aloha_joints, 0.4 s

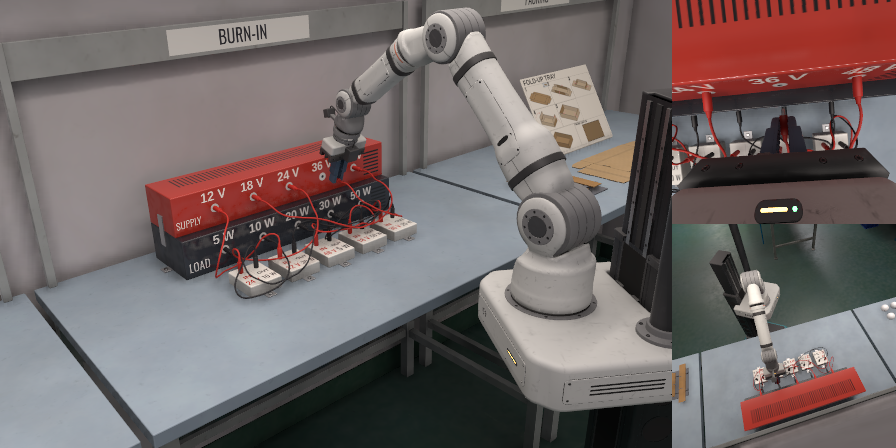R joints 60 37 87 1 35 -3, 403 -584 161, 19 -30 -94, -84 -54 0, 11. Torso joints 484. Base. Camera 547 1020 708, -8 -92 -39, -99 10 -4
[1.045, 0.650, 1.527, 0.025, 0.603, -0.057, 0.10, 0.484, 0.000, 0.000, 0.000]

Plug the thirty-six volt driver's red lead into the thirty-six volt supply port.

[1.045, 0.693, 1.462, 0.030, 0.617, -0.069, 0.00, 0.484, 0.000, 0.000, 0.000]
